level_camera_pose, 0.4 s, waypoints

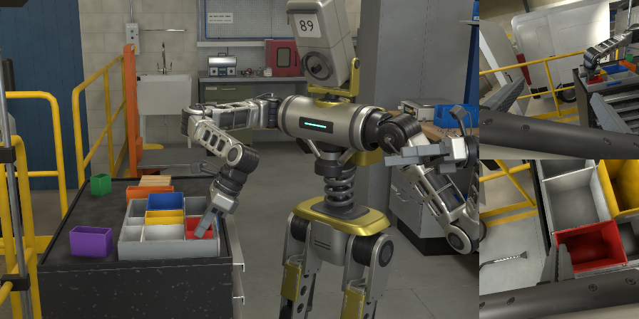R -97 520 1227, -50 86 -5, -10 0 100, 2. L 332 300 1103, -100 7 -5, -2 41 91, 110. Base. Camera 586, 0 27 96, 100 0 0
R476630557450586495490500600002 L583575526400507495498541591110 B500500500

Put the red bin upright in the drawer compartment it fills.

R476630557451587495490500600020
